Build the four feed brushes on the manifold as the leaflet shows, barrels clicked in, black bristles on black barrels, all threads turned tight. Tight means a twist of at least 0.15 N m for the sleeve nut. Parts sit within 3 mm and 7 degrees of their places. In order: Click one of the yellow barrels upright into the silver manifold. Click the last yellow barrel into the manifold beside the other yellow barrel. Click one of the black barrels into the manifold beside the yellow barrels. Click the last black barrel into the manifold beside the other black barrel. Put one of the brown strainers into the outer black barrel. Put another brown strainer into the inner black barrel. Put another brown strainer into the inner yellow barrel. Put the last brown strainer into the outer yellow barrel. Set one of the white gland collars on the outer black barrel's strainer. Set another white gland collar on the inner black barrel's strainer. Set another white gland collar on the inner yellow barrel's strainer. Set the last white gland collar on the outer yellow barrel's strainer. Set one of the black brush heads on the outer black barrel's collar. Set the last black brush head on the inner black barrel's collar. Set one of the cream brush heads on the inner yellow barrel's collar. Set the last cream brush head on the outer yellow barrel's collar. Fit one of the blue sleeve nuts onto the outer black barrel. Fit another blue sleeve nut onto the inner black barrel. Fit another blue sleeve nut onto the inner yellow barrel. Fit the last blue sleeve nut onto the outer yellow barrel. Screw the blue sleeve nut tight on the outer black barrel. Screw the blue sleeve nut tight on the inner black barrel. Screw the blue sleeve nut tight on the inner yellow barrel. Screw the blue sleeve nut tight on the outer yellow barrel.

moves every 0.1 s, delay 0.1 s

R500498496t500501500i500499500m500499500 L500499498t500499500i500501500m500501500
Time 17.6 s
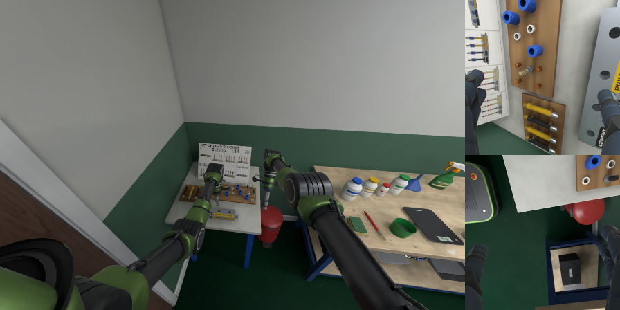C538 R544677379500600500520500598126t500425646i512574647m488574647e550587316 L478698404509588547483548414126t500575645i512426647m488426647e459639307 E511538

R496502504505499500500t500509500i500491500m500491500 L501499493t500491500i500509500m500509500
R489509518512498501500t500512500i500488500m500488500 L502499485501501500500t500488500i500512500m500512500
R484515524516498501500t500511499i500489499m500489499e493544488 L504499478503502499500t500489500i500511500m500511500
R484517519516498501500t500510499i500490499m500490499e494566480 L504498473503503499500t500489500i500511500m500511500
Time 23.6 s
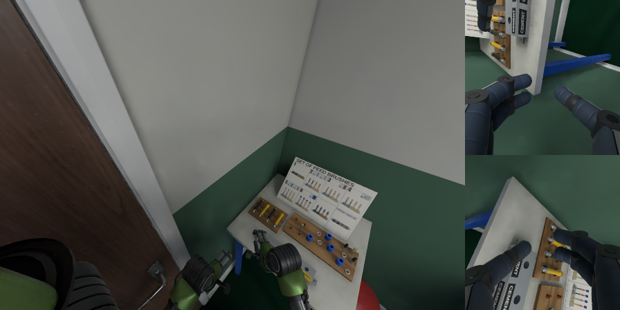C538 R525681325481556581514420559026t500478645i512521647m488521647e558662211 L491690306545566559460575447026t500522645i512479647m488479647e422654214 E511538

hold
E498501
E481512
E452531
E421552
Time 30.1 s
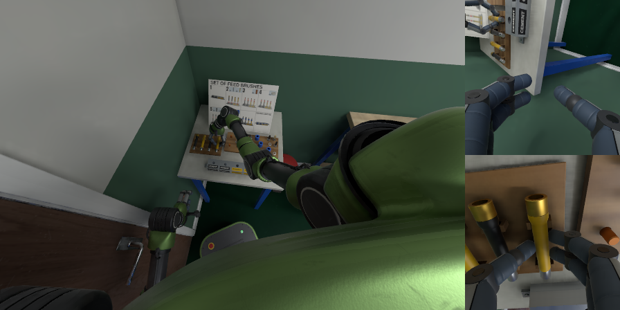C560 R475702385497598479599500488013t500484646i512514647m488514647e524635314 L446681293505566575496575434026t500522645i512479647m488479647e441645178 E478560

Rt500517492i500487494m500486494
Rt500528484i500478489m500478489
Rt500531481i500475487m500475487
R500494499i500475487m500474487
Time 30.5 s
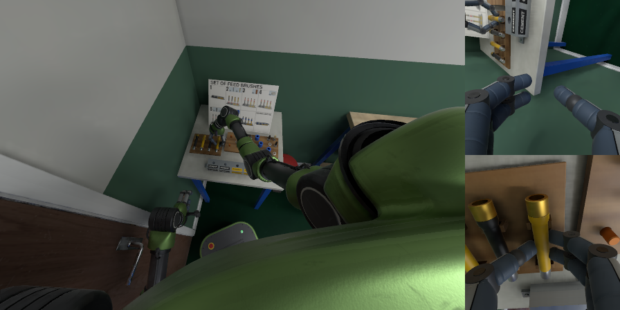C560 R475702385497598479599500488009t500487644i512513646m488513646e524635314 L446681293505566575496575434026t500522645i512479647m488479647e441645178 E478560

R501486499t500528483
R502480499505499503500
R503480497513497508500
R506482493523494513500
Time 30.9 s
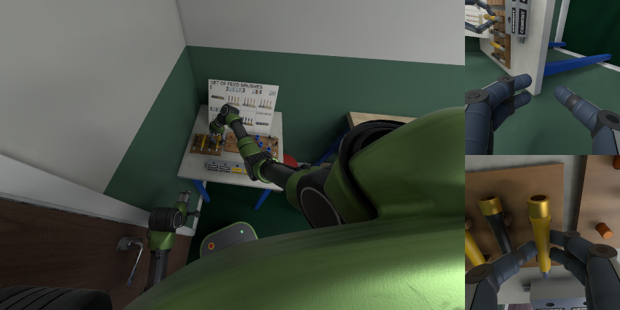C560 R475697385494599484599504489009t500487643i512513646m488513646e526638311 L446681293505566575496575434026t500522645i512479647m488479647e441645178 E478560

R510484488531493517500
R516484482537493519500
R522483476540494519500
R527480470542497517500
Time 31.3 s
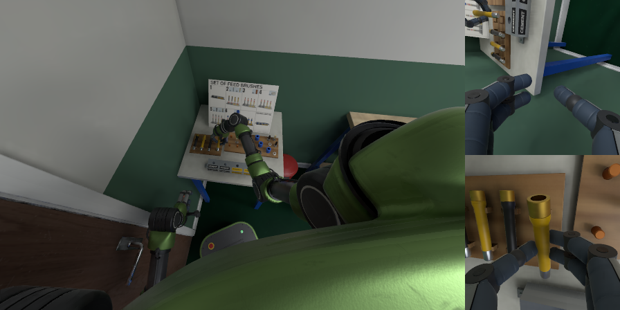C560 R479692381475595520597525503009t500487643i512513646m488513646e536650288 L446681293505566575496575434026t500522645i512479647m488479647e441645178 E478560

R531478463542500514500
R534477458542502510500
R536476454540505507500
R536478452537507504500
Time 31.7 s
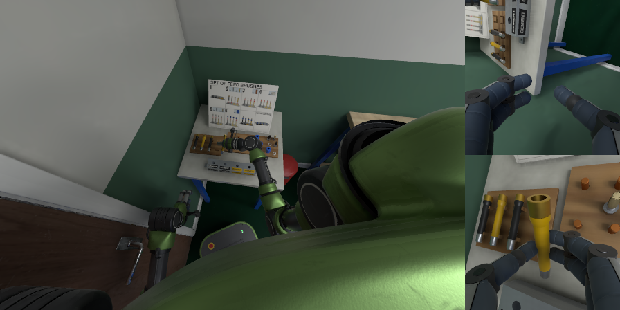C560 R488685370463571560593534516009t500487643i512513646m488513646e546654256 L446681294505566575496575434026t500522645i512479647m488479647e441645179 E478560

R535480452533508501500
R533484453530508497500
R530489455527508494500
R526494459525507492500
